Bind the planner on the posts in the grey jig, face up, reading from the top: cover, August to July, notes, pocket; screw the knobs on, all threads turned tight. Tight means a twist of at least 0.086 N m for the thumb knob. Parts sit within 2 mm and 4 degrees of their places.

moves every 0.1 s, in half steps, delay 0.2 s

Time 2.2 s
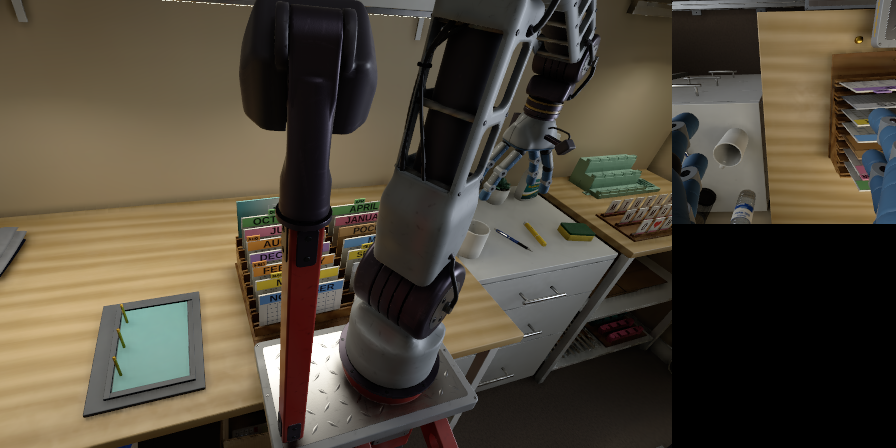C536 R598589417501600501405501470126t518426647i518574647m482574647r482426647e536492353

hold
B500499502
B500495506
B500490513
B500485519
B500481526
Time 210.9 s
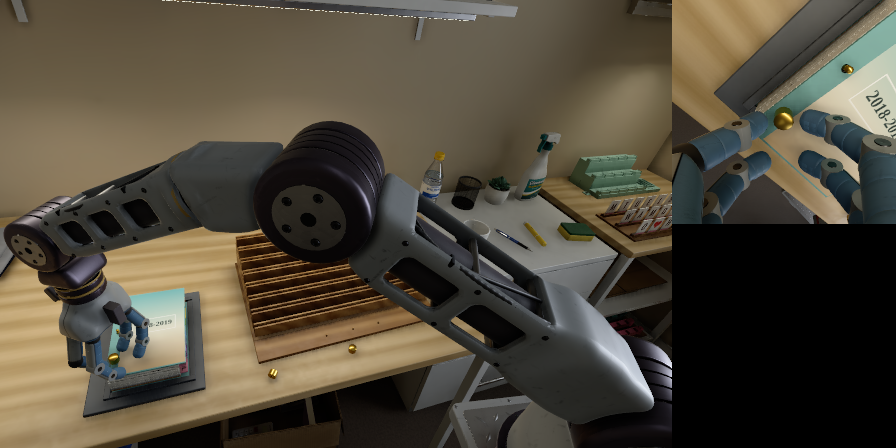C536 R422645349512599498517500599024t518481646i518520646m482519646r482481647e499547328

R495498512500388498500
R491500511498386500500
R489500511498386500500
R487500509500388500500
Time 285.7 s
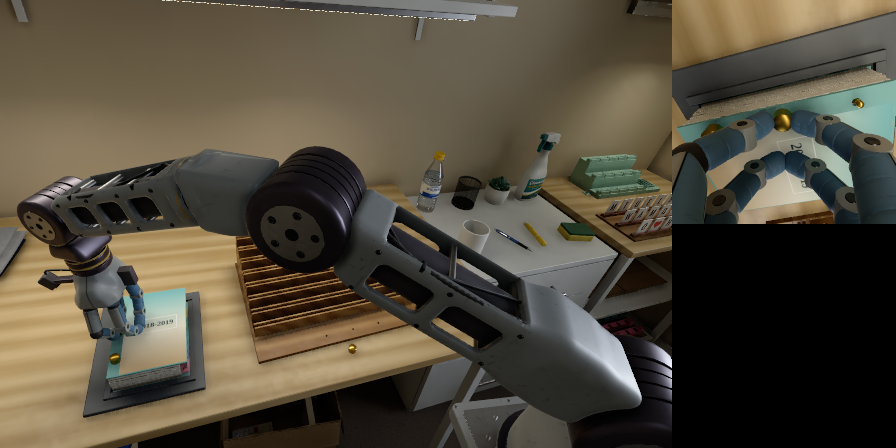C536 R418646365512599500494500600011t518486645i518513646m482506646r482495646e497558336

Rt500504499i500490496m500488495r500512495
Rt500507497i500485494m500484492r500517492
Rt500514494i500476488m500474486r500526485
Rt500518491i500471484m500470481r500530480
Rt500519491i500471484m500469481r500531480
R502502498500502500500
R502508496500518500500t500509496i500480490m500474485r500526485
R502508494500536498500t500510495i500478488m500473484r500527483
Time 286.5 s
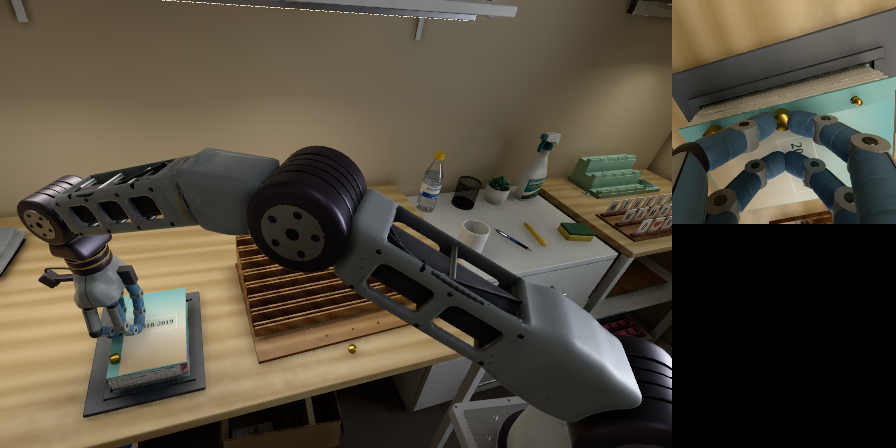C536 R418645365511599500495500600002t518491643i518509644m482505646r482496646e497557336

R501508492500546498500t501511495i500477488m500472483r500529483
R501510492500544498500i500476487m500471482r500530481
R502510494500528498500t501512494i500475486m500470481r500531480
hold
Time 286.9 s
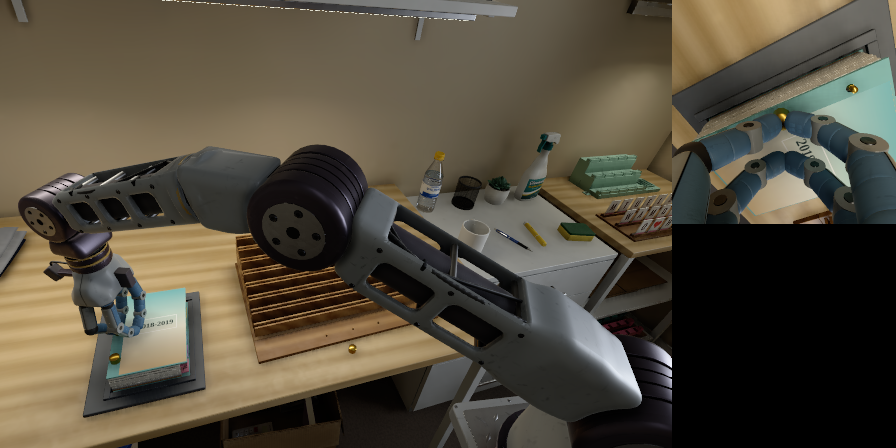C536 R418645364511599497524500597002t517491643i518509644m482505646r482496646e497557336

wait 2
Rt501508497i500483491m500479488r500521487
Rt501497501i500498499m500498497r500501497
Rt501490503i500510502m500512500r500487500
Rt501489504i500512503m500514501r500486501
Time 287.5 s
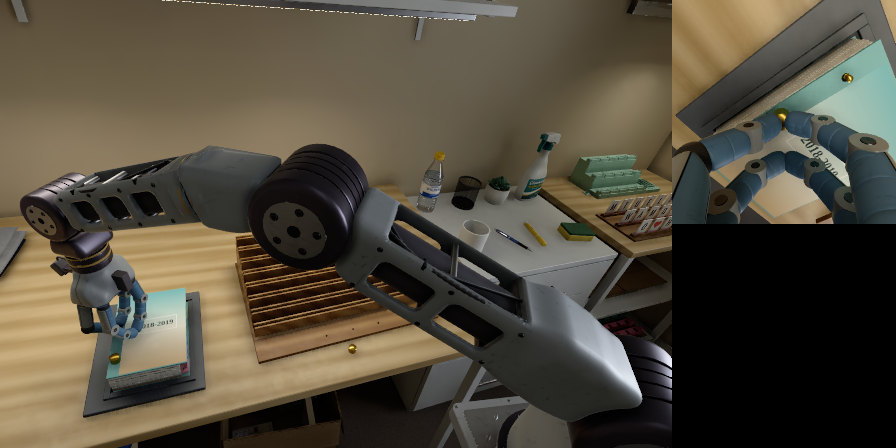C536 R418645363511599497528500596002t517491643i518509644m482505646r482495646e497557336

Rt501488504i500513503
R502506500t500495502i500511503
Rt500499500i500504501
Rt500502500
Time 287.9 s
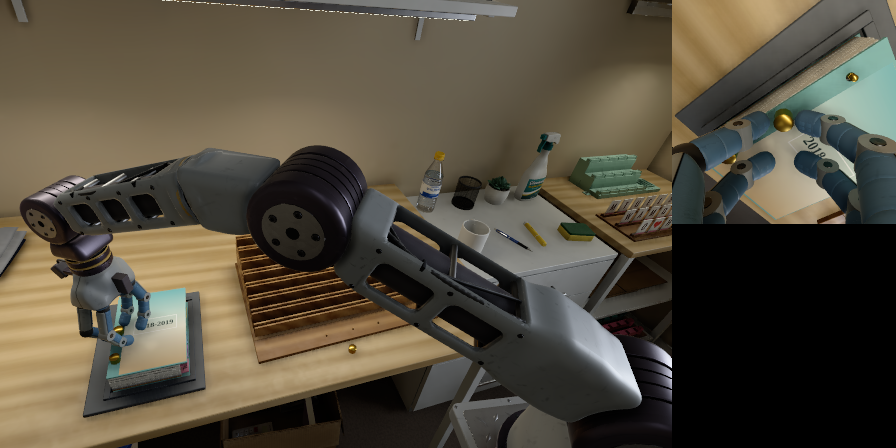C536 R418646363511599497528500596025t518479647i518520646m482519647r482482647e497557336

hold
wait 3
Rt500503500i500499501m500498500r500502500
Rt500506499i500495500m500495500r500505500
R502502498t500506500r500505500
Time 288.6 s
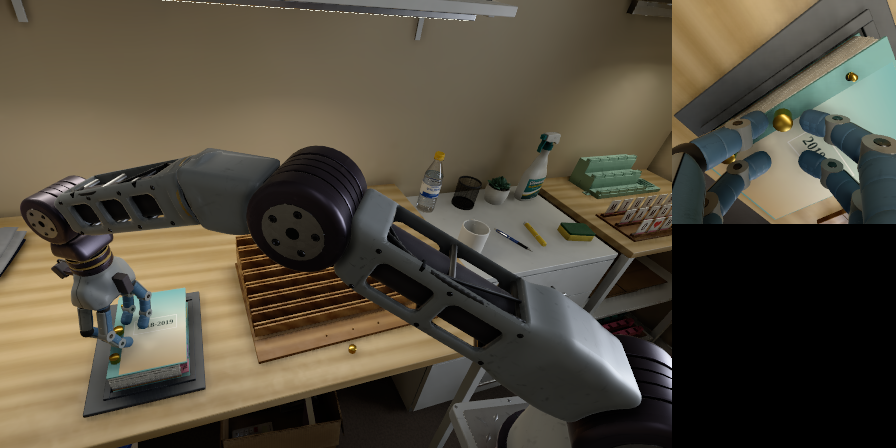C536 R418646363511599497528500596023t518481647i518520647m482519647r482481647e497558336

R502502498t500506500i500494500m500495500r500506500
Rt500500499i500495500m500495500r500506500
Rt500499499i500495500m500495500r500506500
Ri500500499m500495500r500506500
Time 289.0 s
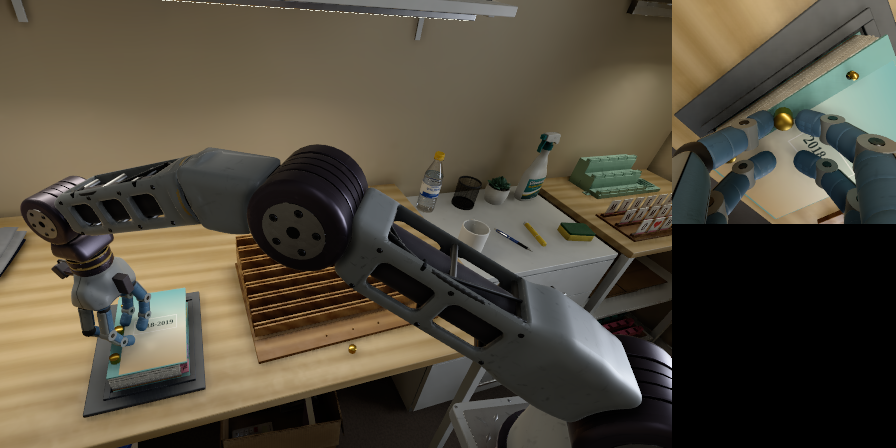C536 R418646363511599497528500596014t518486647i518516647m482514647r482487647e497557336

Rm500495500r500506500
Ri500501500m500495500
Ri500499500m500498499r500502499
Rt500509496i500487495m500488493r500513493
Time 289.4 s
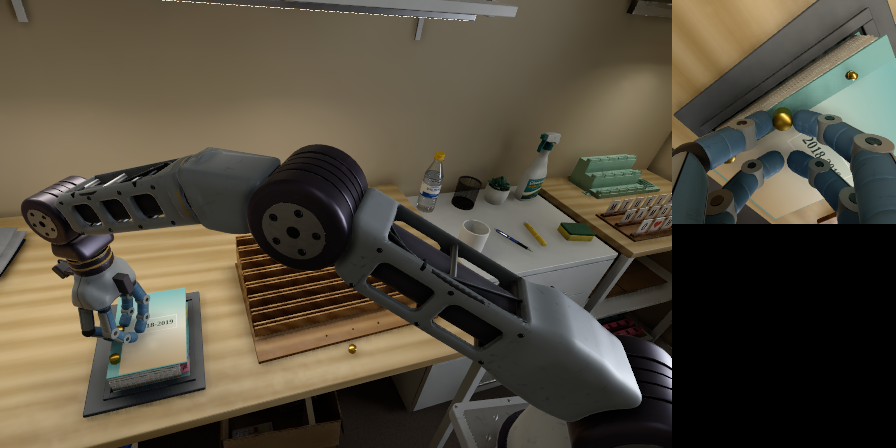C536 R418646363511599497528500596015t518484647i518515646m482509647r482494647e497557336

Rt500517492i500475488m500477486r500524485
Rt500522489i500469483m500471481r500530480
hold
R498502500t500520490m500472483
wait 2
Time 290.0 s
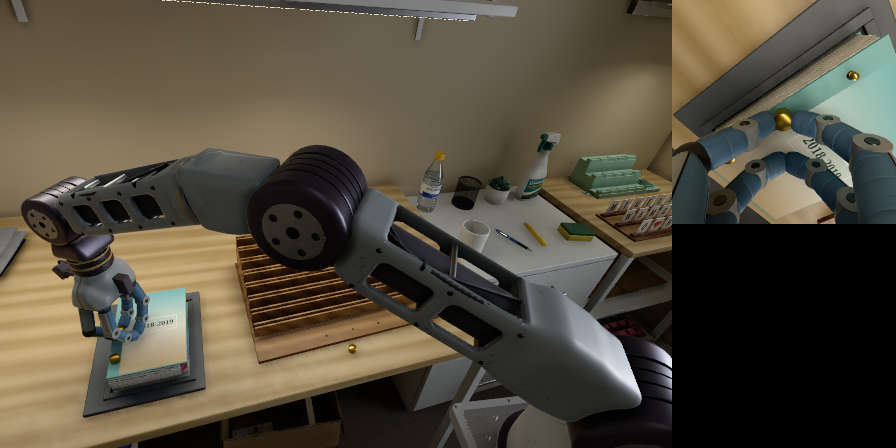C536 R418646363512599497528500596010t518487645i518513645m482506645r482496645e497558336

hold
R500502498500516500500
R498502496500532500500
R498502496500536500500
R498502496500534500500t500514494i500478490m500480489r500521488
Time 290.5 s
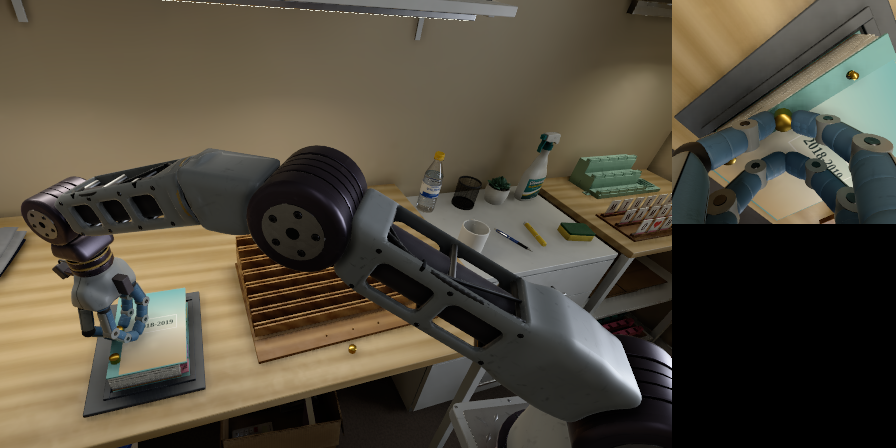C536 R418646363511599496536500593010t518487645i518513645m482506645r482496645e497557337

R498502496500522500500t501516493i500476488m500478487r500523486
Rt501518492i500473486m500475485r500526484
Rt501520490i500471484m500472483r500529481
R500502500
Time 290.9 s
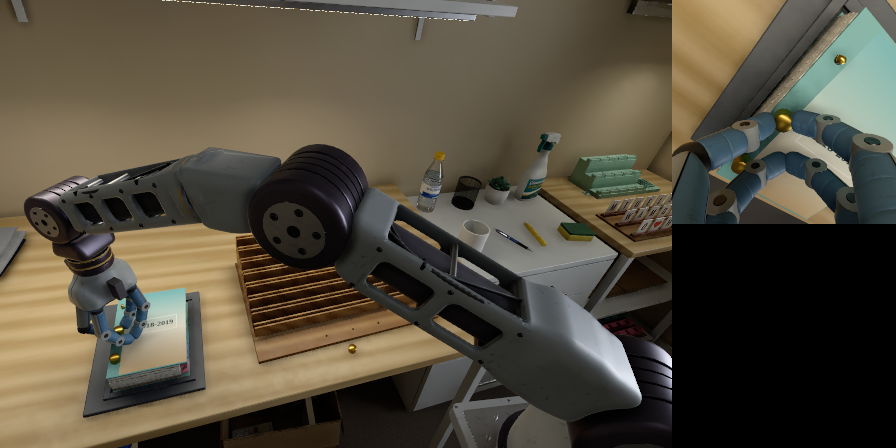C536 R417646362510599494553500584010t518487646i518513645m482506645r482496645e497557337

R500502500500502500500
R498502498500514500500
R498502496500528498500
R498502496500534498500
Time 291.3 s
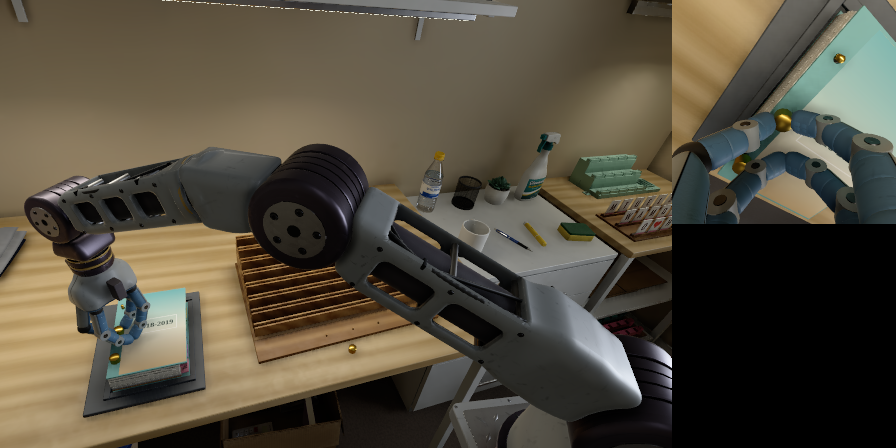C536 R417646362509599493555500583010t518487645i518513645m482506645r482496645e497557337

R498502496500532500500
R500502496500520500500
hold
hold
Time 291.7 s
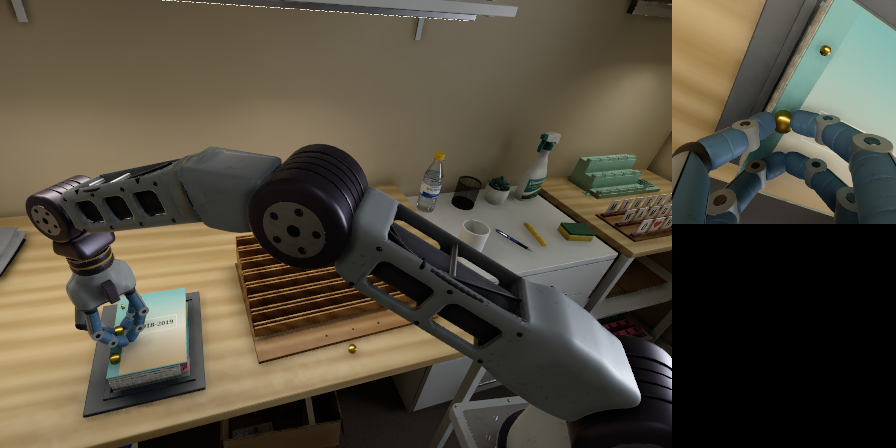C536 R417646361508599491572500569009t518487646i518512645m482506645r482496645e497557337

Rt501515493i499478489m500478488r500522487
Rt500505498i500492497m500492497r500508496
Rt500499500i500500501m500500501r500500501
Ri500501500m500501500r500499500
hold
R500502498t500500499i500501500m500500499r500500499
Rt500497500i500503500m500502499r500498499
Rt500494500i500506500m500507500r500493500
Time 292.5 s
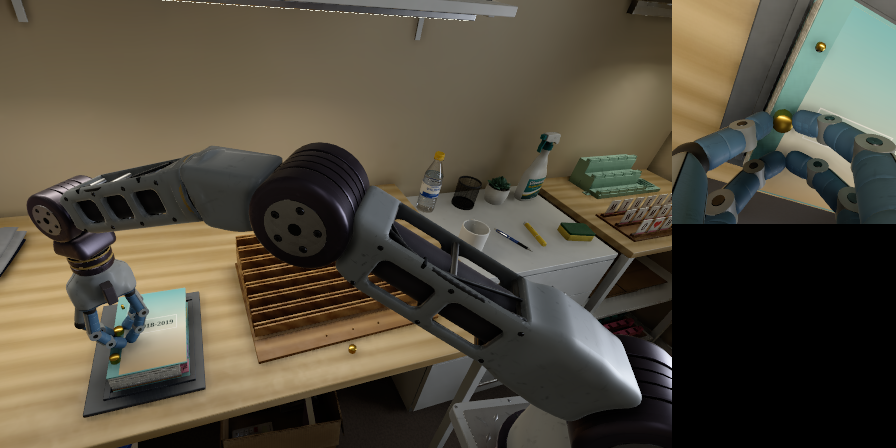C536 R417646361508599491573500568014t518485646i518515645m482508646r482494646e497557337

Rt500494501i500508501m500510501r500489501
Rt500497501i500508502r500489501
R500498500t500500501i500508502m500506501
R500482500t501502500i500507502
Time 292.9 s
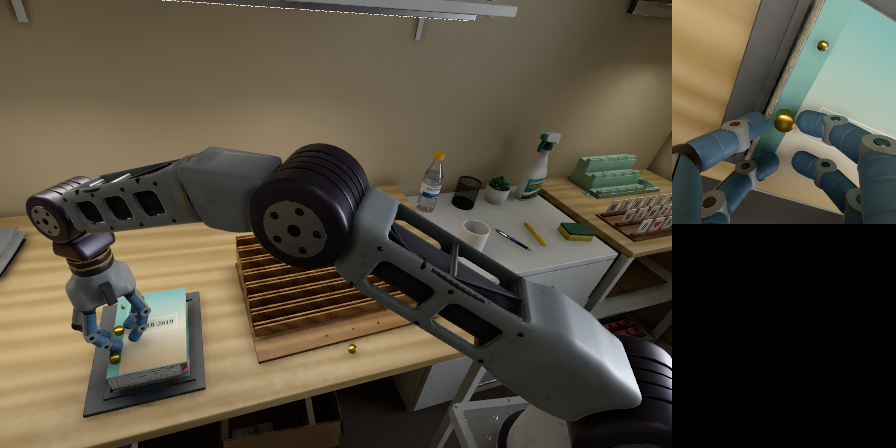C536 R417646361508599491573500568024t518479646i518519645m482516646r482484647e497557337

R506468502t501499500i500509501m500504500r500496500
R530468506498500498500i500501500
R561480510496498496500t500498500i500497500
R593496512496498494500i500495500
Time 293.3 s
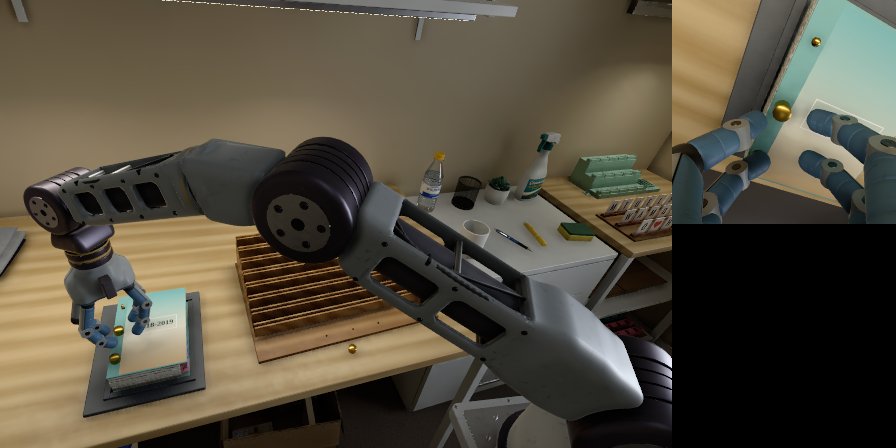C536 R419641361509599491573500568033t519479647i518527647m482521646r482479647e499552337

R617506512496496494500
R627512514
R629512511498496496500
R629514509
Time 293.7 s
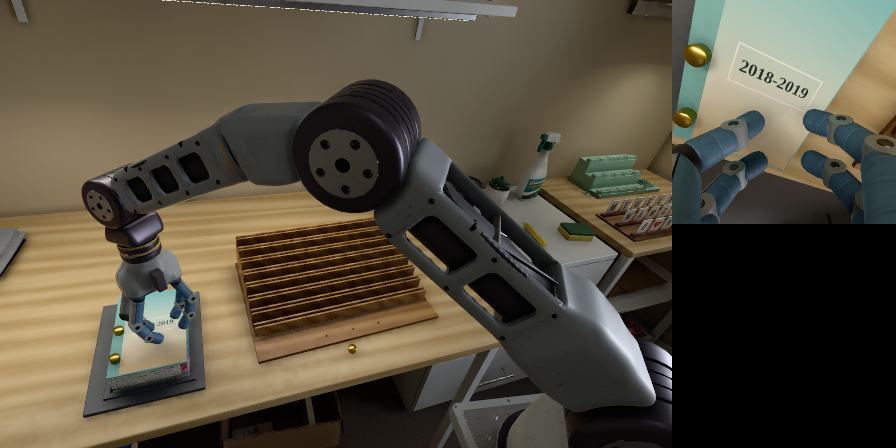C536 R446643364512599488572500570029t519478647i518522647m482522646r482478647e512535339

R629514509500498498500
R629514507500496500500
R629514505
R629514505500498502500
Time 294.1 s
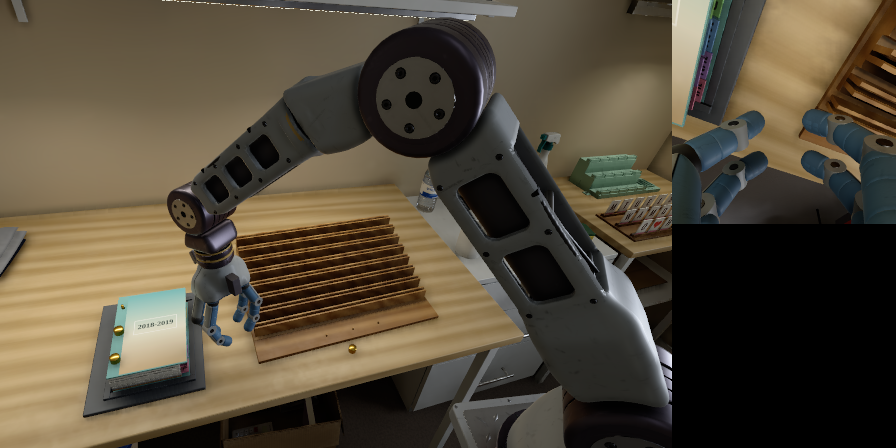C536 R471646366512598488570500572028t519478647i518522647m482522646r482478647e526521340

R631514503500498502500
R631514503502498502500
R627514504504498502500
R620514502504498502500
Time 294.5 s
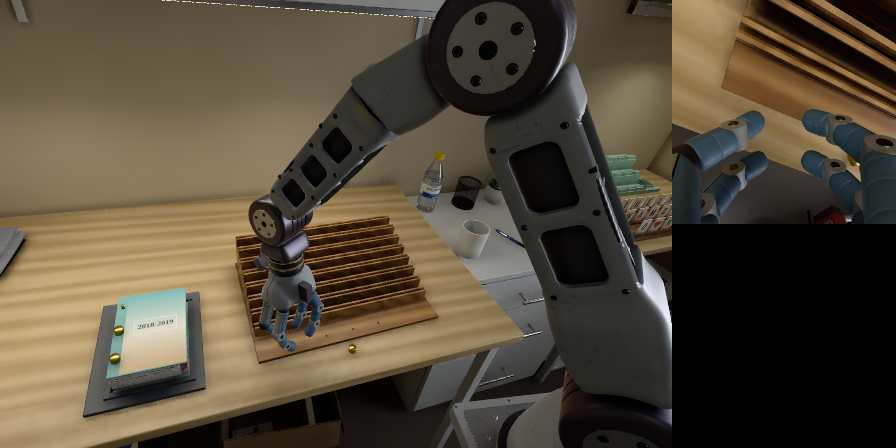C536 R499649367510599489569501573028t519478647i518522647m482522646r482478647e540512341

R610514501502498502500
R584514498502498502500
R556514498
R526510498
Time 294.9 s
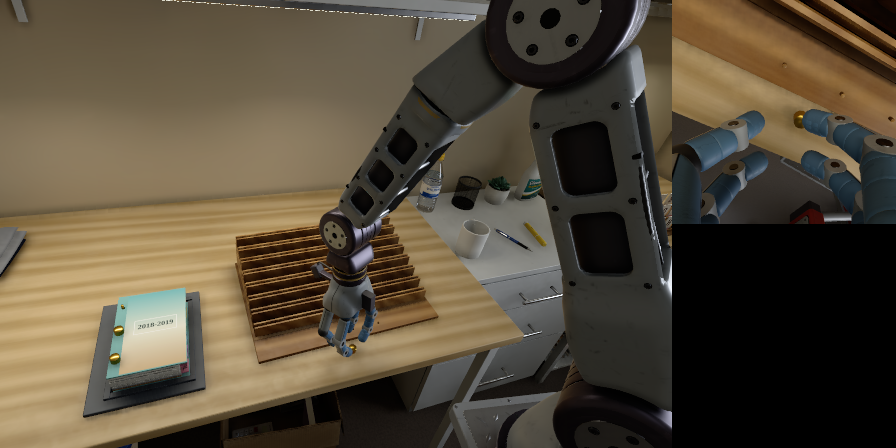C536 R523652368508599491568501573028t519478647i518522647m482522646r482478647e550507342

hold
hold
hold
R498510500500508500500
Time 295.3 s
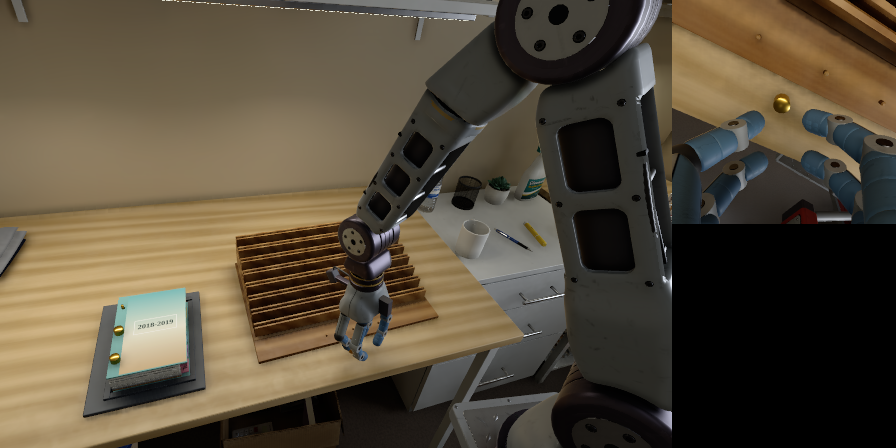C536 R526653368509599491568501574028t519478647i518522647m482522646r482478647e551507343

R496520500502518500500t500502500i500497500m500499500r500502500
R496524498502518500500t500502499i500496499m500497499r500504499
R498522498500514500500t500508498i500488496m500489497r500511497
R498522500t499500500i500499500m500500501r500501500
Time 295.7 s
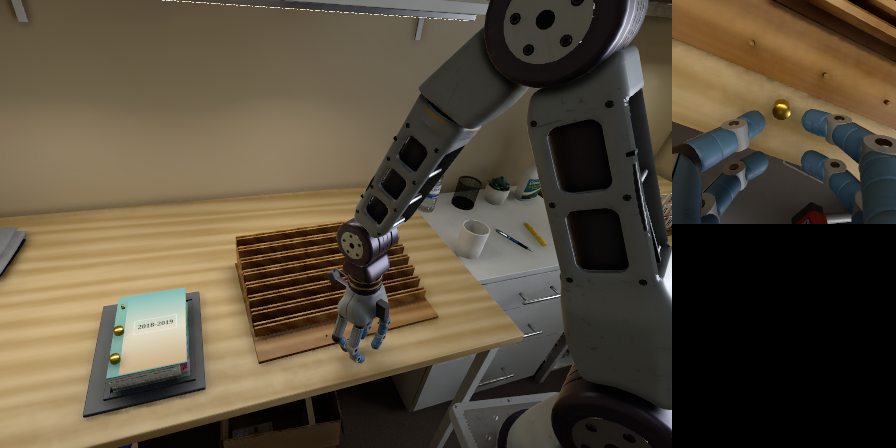C536 R525657367508599491574500567025t519479646i518520647m482521646r482480646e549509345

R500522500t500504499i500493498m500494498r500506498
Rt500497502i500505502m500504502r500496502
R500504500t500498501m500503501r500496501
hold
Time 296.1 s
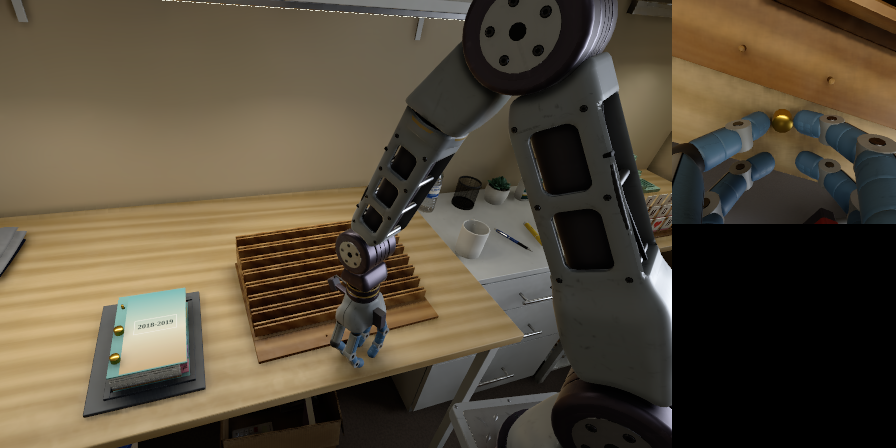C536 R525661367507599491576500565016t518483646i518514645m482516645r482485645e546511348

Rt500497501i500504501
Rt500497501i500504501
R500504500t500496501i500505501
R500506500
Ri500505501
Rt501495502i500505502
Ri500506502
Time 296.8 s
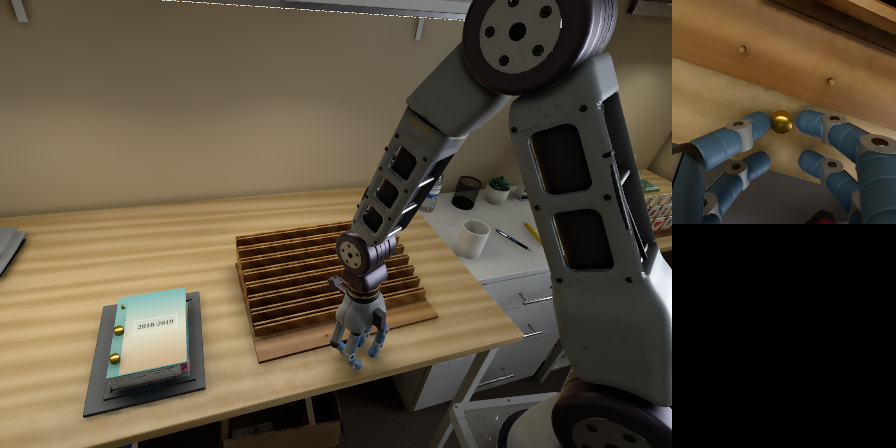C536 R525661368507599491576500565021t519482646i518519646m482519647r482480646e546511348

hold
Ri500506502
R500504498t500495502
R500502498t500498502i500503502m500498500r500501500
Rt500504501i500497501m500495500r500505500
Rt500505500i500496500
Rt500507499i500494500m500495500r500505500
Rt500507499i500494500m500495500r500505500
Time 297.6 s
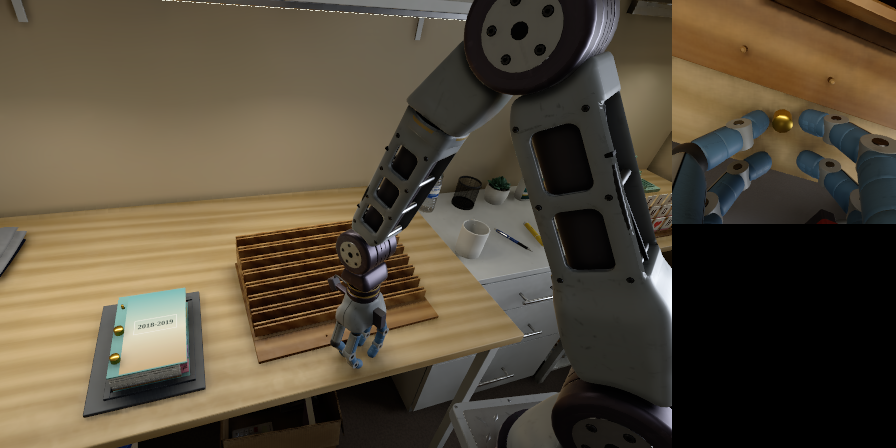C536 R525660367507599491576500565019t519483647i518518647m482516647r482484646e547511347

Rt500506500i500495500m500495500r500505500
Rt499500500i500499500m500495500r500505500
Rt500499499m500495500r500505500
Rm500495500r500505500
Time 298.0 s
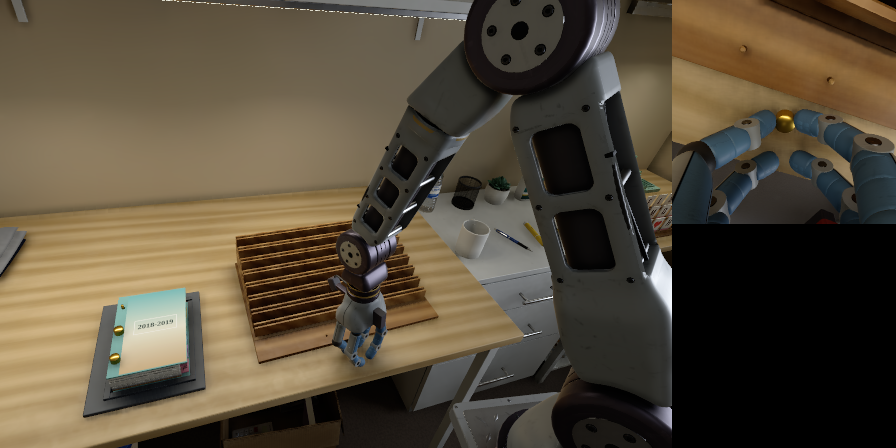C536 R525660367507599491576500565013t519487647i518516647m482510647r482489647e547511347

Rm500495500r500505500
Rt500503499i500496499m500497499r500503499
Rt500508497i500490496m500491495r500508495
Rt500512496i500484494m500486492r500514492
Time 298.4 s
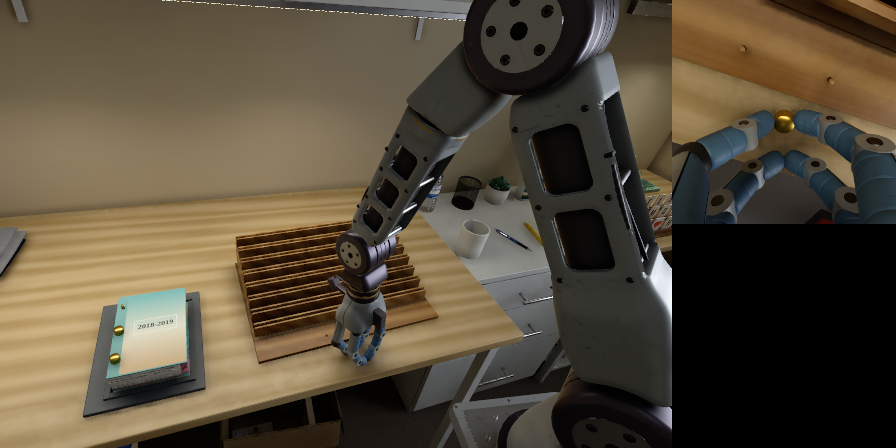C536 R525660367507599491576500565013t519486646i518515646m482506647r482493647e547511348

Rt500511495i500483493m500485491r500515492
R500500498m500486493r500514493
R502488498
R498476500500496500500t500509497i500487495m500489495r500512495
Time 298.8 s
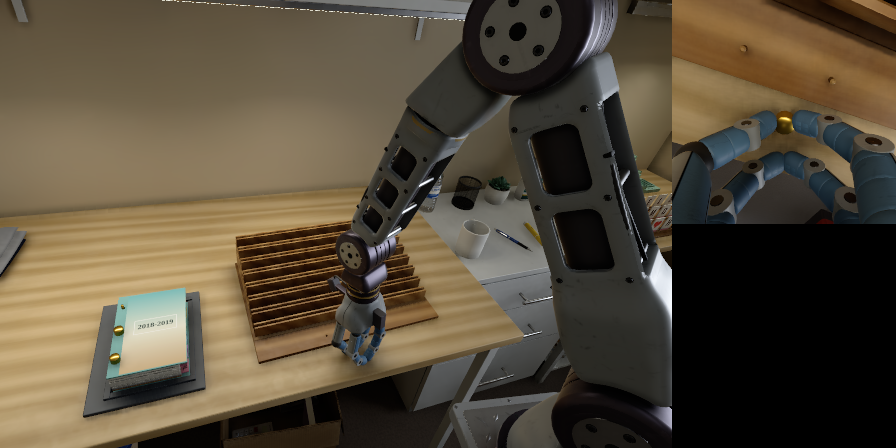C536 R525661367507599491576500565010t519488646i518514646m482505645r482494645e546511348

R480470503498476502500t500505498i500492497m500494497r500507497
R458472507494452504500t500504499i500493498m500495498r500505498
R439476510492426507500
R423482511491408509500t500506498m500494497r500506497
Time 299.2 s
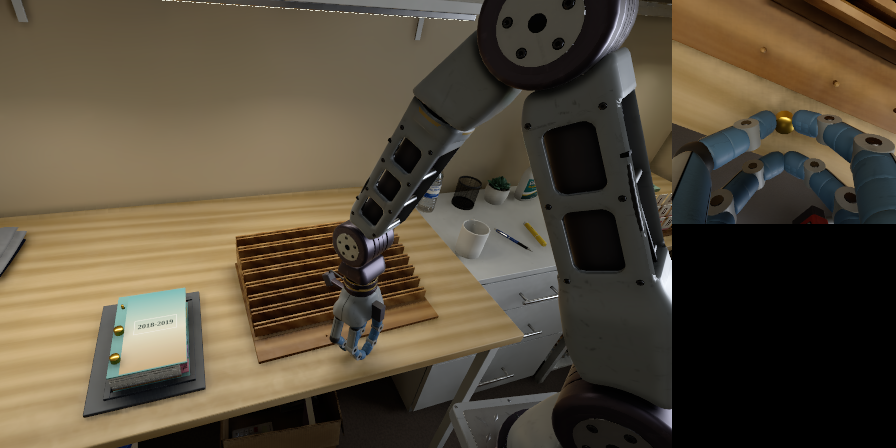C536 R519654368507599491558503582011t519487646i518514646m482506646r482494646e548509344

R413486512489398511500t500507497i500491496m500492496r500508496
R407488512489392513500t500508497i500489496m500490496r500510496
R403488513487390513500t500509496i500487495m500489495r500511495
R402488511487390513500t500510496i500486495m500487494r500512494
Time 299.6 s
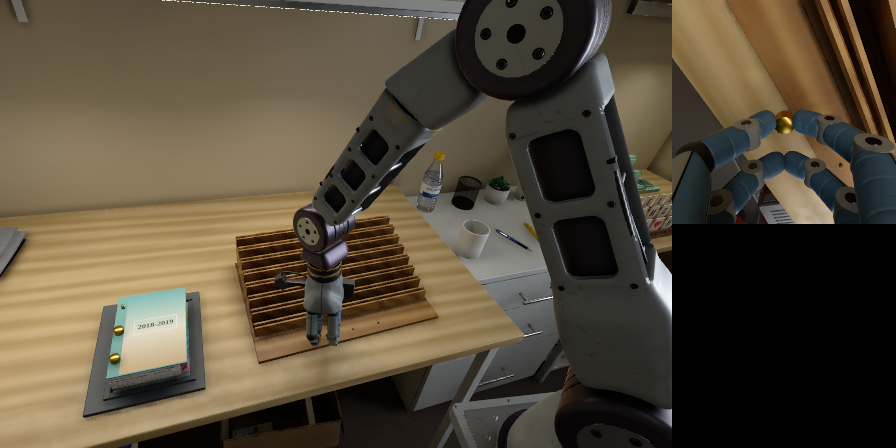C536 R502651370508599490493511599010t519488646i518514646m482506646r482494645e541512343

R400488511487390515500t500511495i500485494m500486493r500514493
R401488513487388517500
R401490513487388517500i500485493
R400490511489390515500m500485493
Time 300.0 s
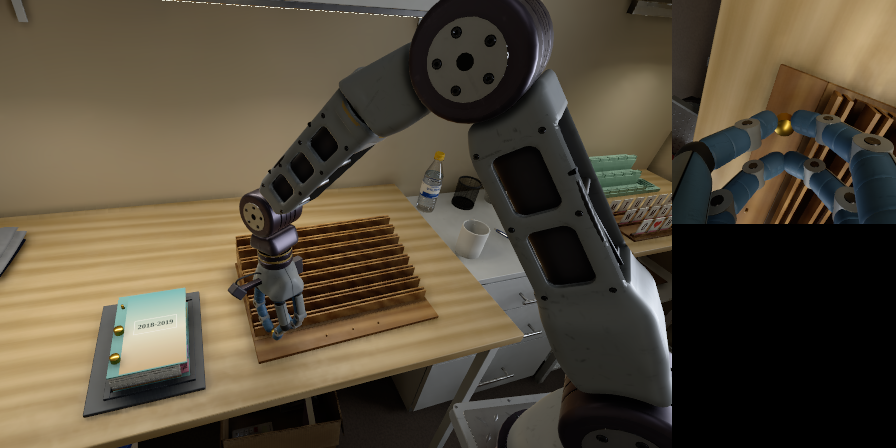C536 R478648373508599487415514551009t519489646i518513646m482505646r482494645e531519344

R400490509489390515500
R402490507491390517500
R404490506493390516500
R404488504493388516500
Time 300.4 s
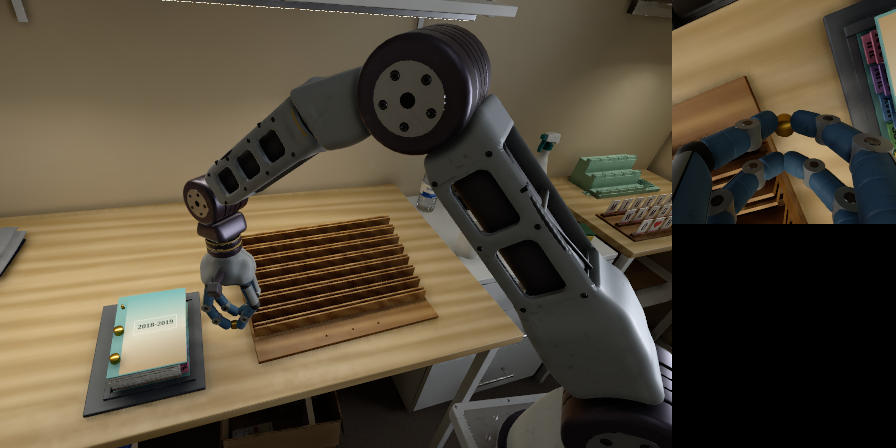C536 R459646374508599487402506480008t519489646i518513645m482505646r482494645e520528345

R406488502493388518500
R406490500495390518500
R408490500497390520500
R408490498497390520500
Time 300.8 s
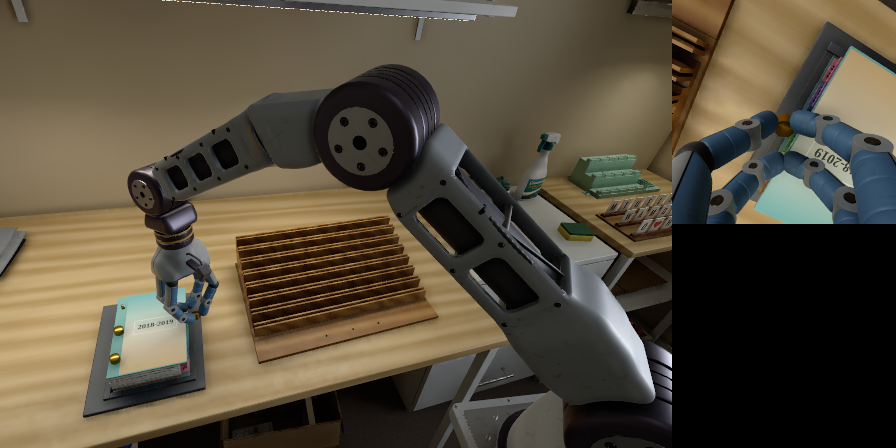C536 R436643375506599489459493409008t519489646i518512645m482505646r482494645e510539344

R410490498499390522500
R412494496499390522500
R418494495501394522500i501486495
R425498495501404520500
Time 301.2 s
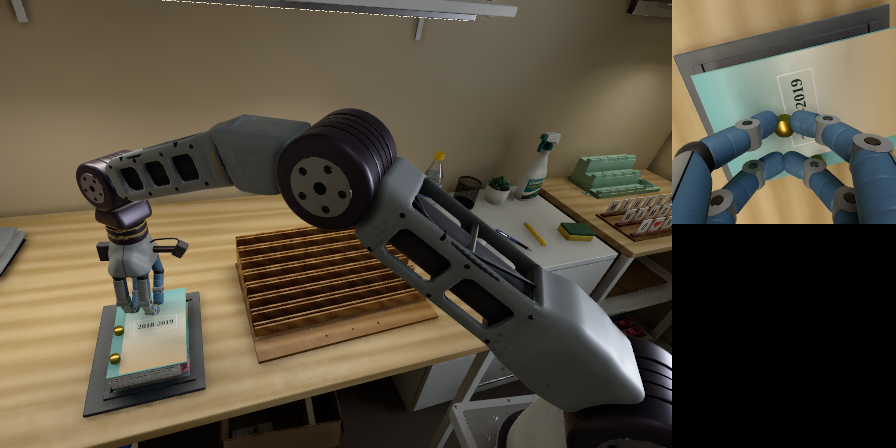C536 R416641374499600491540492409008t519489646i518512645m482505646r482494645e502552343

R443498494501426516500
R464500496501450512500
R482498499501474508500
Rt500509496i501488495m500488494r500512494
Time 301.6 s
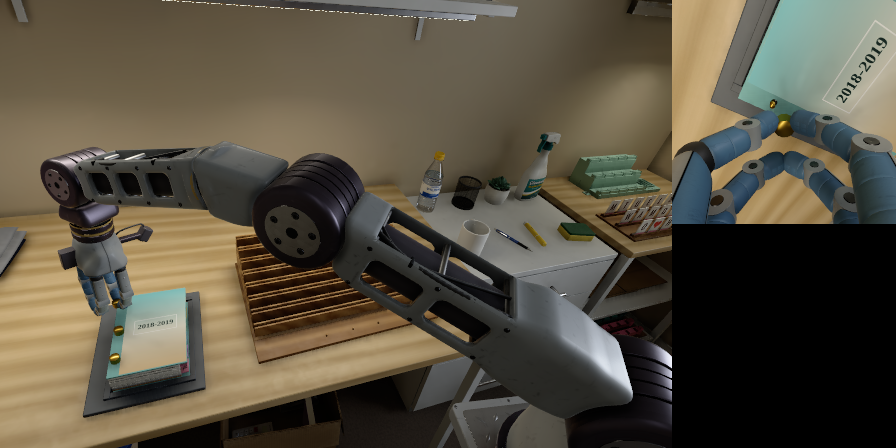C536 R405640373493599490579500439008t519489646i518513646m482505646r482494645e497565343

Rt500505498i501493497m500493496r500507497
Rt500504499i501495498m500495498r500505498
R502500502i501495498
R511506511i501495498m500495498r500505498
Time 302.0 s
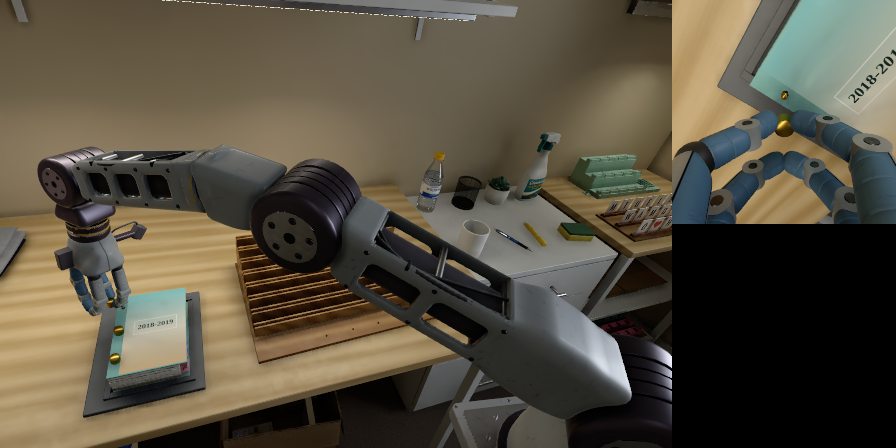C536 R405640373492599490580500440010t519488646i518513646m482506646r482494646e496565344

R517514521t500504498i501495498
R513516517i501495498m500495498r500504498
R502512506i501495499
R500510500t500503499i501495499
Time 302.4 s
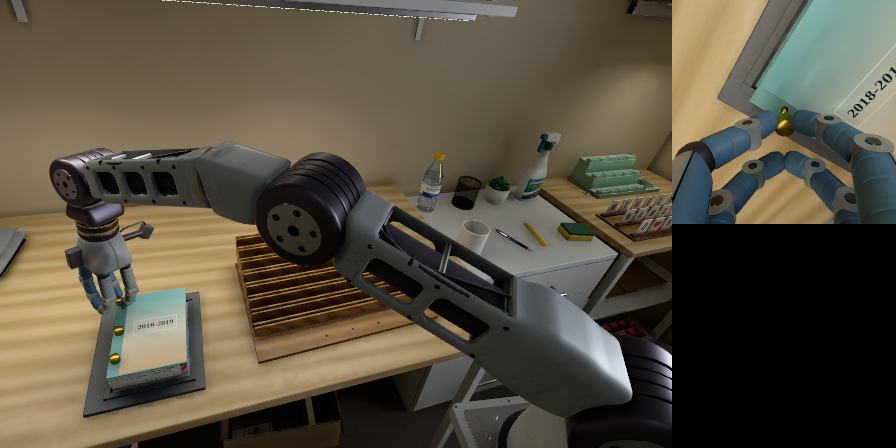C536 R408643376492599490580500440010t519488646i518514646m482506646r482494646e498563345

R500512500i501495498m500496498
R500512500i501494498r500504499
R500512500i501495498
Ri501495499
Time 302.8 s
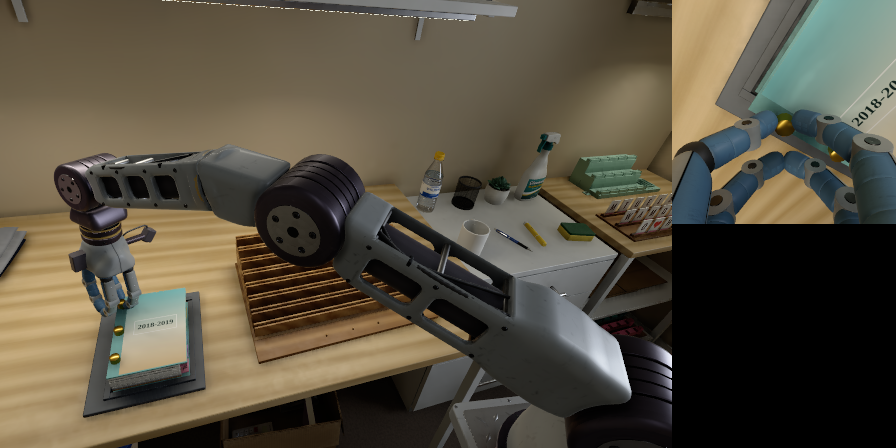C536 R408645376492599490580500440010t519488646i518514646m482506646r482493646e497565345

Ri501495498m500495498r500505498
Rt500504499i501494498m500494498r500506498
Rt500505498i501493497m500493497r500507497
Rt500504498i501494498m500494497r500506497
Rt500501499i500498499m500498499r500502499
Rt500499500i500501500m500501500r500499500
Rr500499500
Rt500499500i500501500m500501500r500499500
Rt500498500i500501500m500501500r500499500
Rt500496500i500503500m500503500r500497500
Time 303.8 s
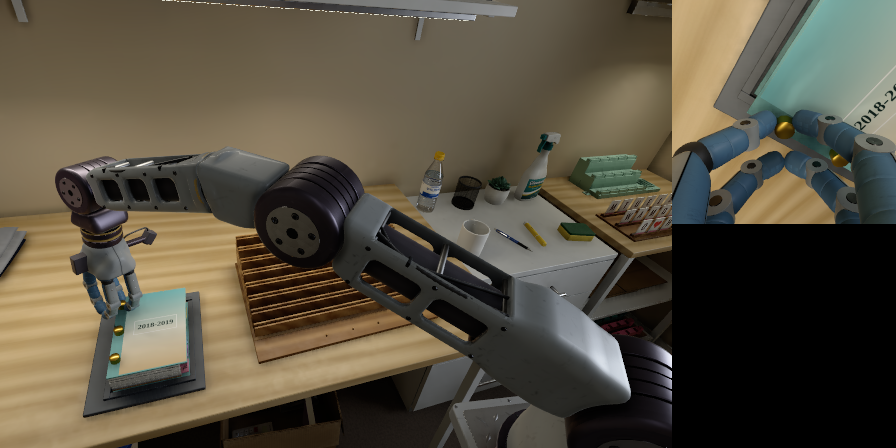C536 R408646376492599490580500440014t519486646i518515646m482508646r482492646e497565345

Rt500493500i500507500m500509500r500491500
Rt500495500m500511500r500490500
Ri500503500
hold
Ri500498500r500498500
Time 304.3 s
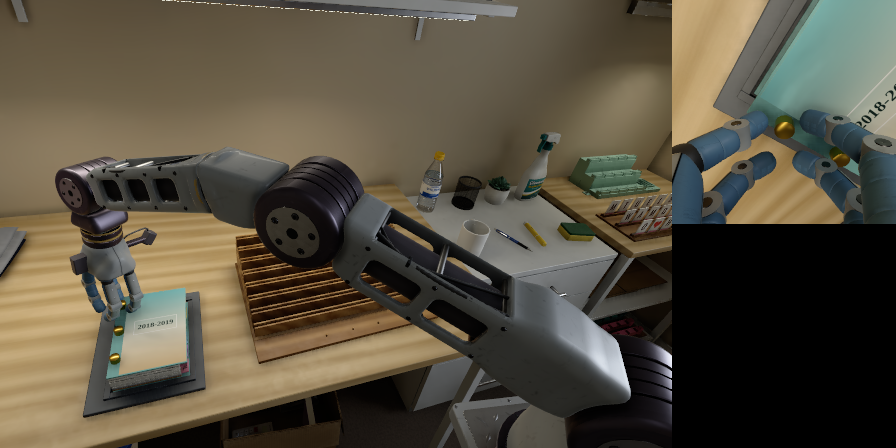C536 R408646376492599490580500440025t519480646i518521646m482517646r482483646e497565345

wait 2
R498498494
R495496490m500499500r500501500
Rt500504500i500496500m500496500r500504500
hold
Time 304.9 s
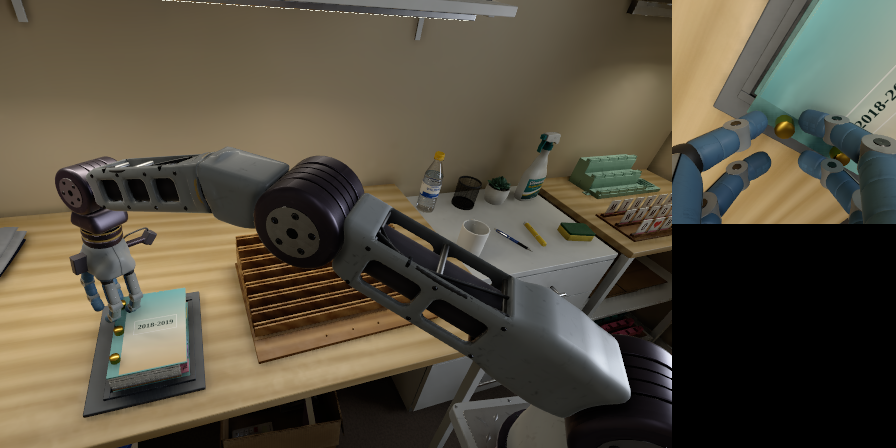C536 R407646375492599490580500440023t519480646i518519646m482519646r482481646e497565345

Ri500496500m500496500r500504500
Rt500504500i500496500m500496500r500504500
Ri500496500m500496500r500504500
Rt500501500i500499500m500496500r500504500
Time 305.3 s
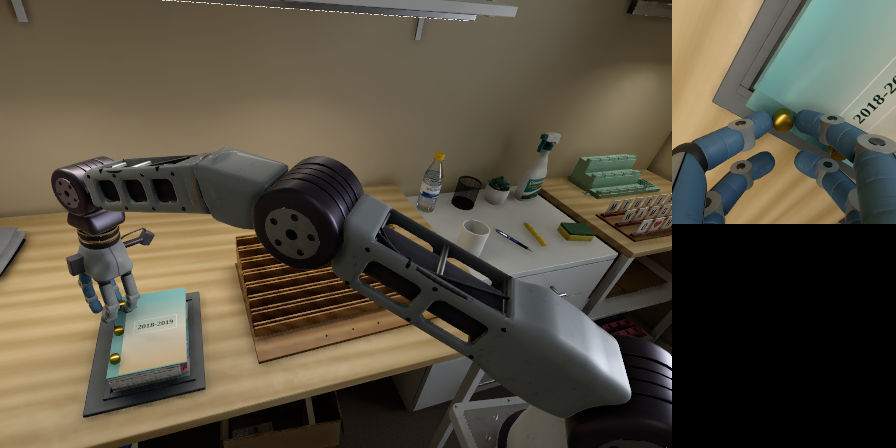C536 R407645375492599490580500440015t519485646i518515646m482514646r482486646e497565345

Rt500499500i500501500m500496500r500504500
Rm500496500r500504500
Rt500499500m500496500r500504500
Rm500495500r500504500
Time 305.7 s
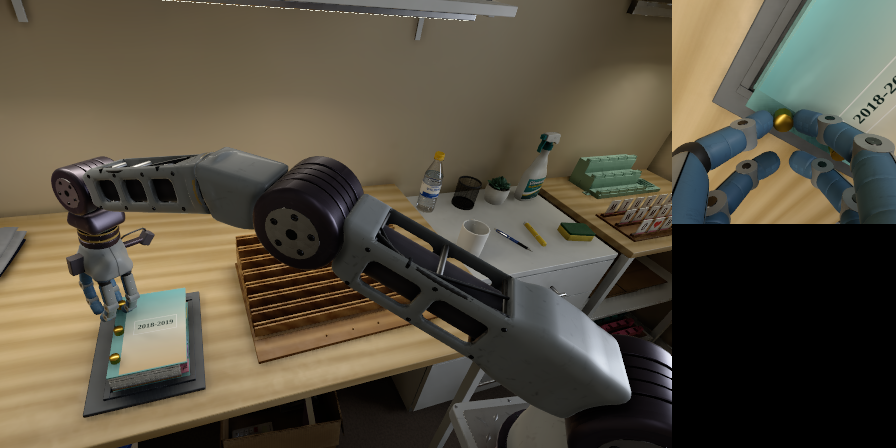C536 R407645375492599490580500440015t519484647i518515647m482510646r482490646e497565345

Rm500495500r500504500
Rt500503499i500495498m500496498r500503498
Rt500509497i500487496m500489495r500511495
Rt500503500i500501500m500498500r500503500
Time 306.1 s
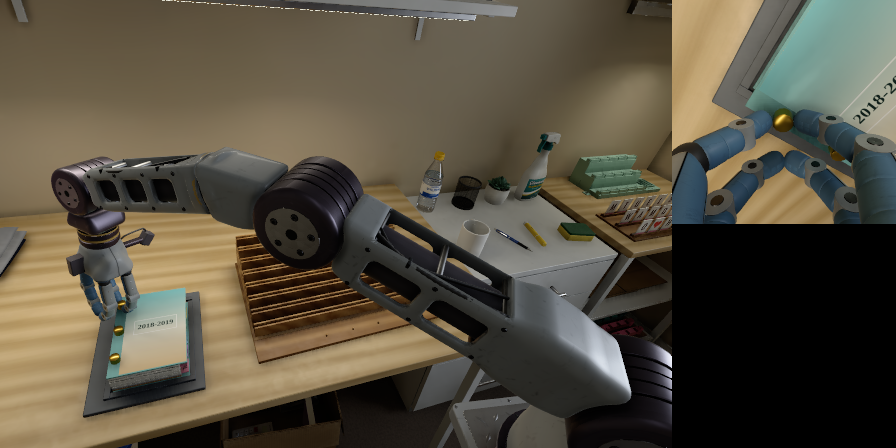C536 R407645375492599490580500440013t519485647i518515646m482506647r482493647e497565345

Rt500503499i500496499m500494498r500505498
Rt500507497i500488495m500487494r500512494
Rt500512494i500480491m500480489r500520489
R500500500500508498500r500519490
R496500504500548498500t500512495m500480489r500519490
R493500509502592500500
R493498513502614500500
